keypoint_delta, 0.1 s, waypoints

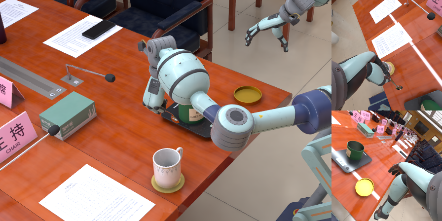R 309 1076 1661, 1 100 0, -92 1 40, 96, tips 15 -21 117, 21 115 119, 4 116 120, -13 115 117. L -62 1040 1297, 26 88 40, 49 -48 73, 0, tips 16 -41 124, 17 -53 125, 7 -45 63, -10 -44 56. Camera 2041, -3 63 78, 100 5 0

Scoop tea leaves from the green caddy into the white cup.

R500500500t500499500i500500500r500499501 L504509543510490512507496506t503482493i502518492m500501500r500500500
